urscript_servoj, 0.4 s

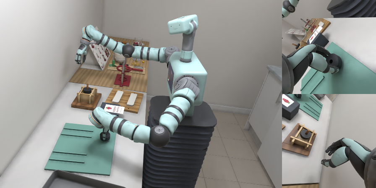R joints 80 32 -13 45 98 -117 -7, 654 -223 1086, -3 -14 -99, 50 86 -13, 24, tips 13 21 105, 18 58 105, 4 57 105. L joints 40 66 -36 95 135 -92 -47, 437 280 906, 0 0 -100, 15 99 0, 45, tips 16 -13 106, 18 -71 106, 3 -71 107. Torso joints 269. Base. Camera 376 1251 1710, -8 -87 -48, -99 2 13
servoj([1.3910, 0.5629, -0.2250, 0.7863, 1.7177, -2.0399, -0.1274]) # right
rq_move(178) # right
set_thumb([0.013, 0.021, 0.105]) # right
set_index([0.018, 0.058, 0.105]) # right
set_middle([0.004, 0.057, 0.105]) # right
servoj([0.6968, 1.1553, -0.6352, 1.6502, 2.3572, -1.5997, -0.8130]) # left
rq_move(112) # left
set_thumb([0.016, -0.013, 0.106]) # left
set_index([0.018, -0.071, 0.106]) # left
set_middle([0.003, -0.071, 0.107]) # left
set_torso([0.269])
set_base([0.000, 0.000, 0.0000])

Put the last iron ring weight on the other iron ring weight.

servoj([1.3903, 0.5630, -0.2249, 0.7859, 1.7172, -2.0391, -0.1287]) # right
rq_move(177) # right
set_thumb([0.012, 0.021, 0.105]) # right
set_middle([0.003, 0.058, 0.105]) # right
servoj([0.8383, 1.1929, -0.6462, 1.7328, 2.3853, -1.5797, -0.5795]) # left
rq_move(160) # left
set_thumb([0.015, -0.033, 0.103]) # left
set_index([0.018, -0.061, 0.105]) # left
set_middle([0.004, -0.061, 0.105]) # left
set_base([0.000, 0.000, -0.0001])
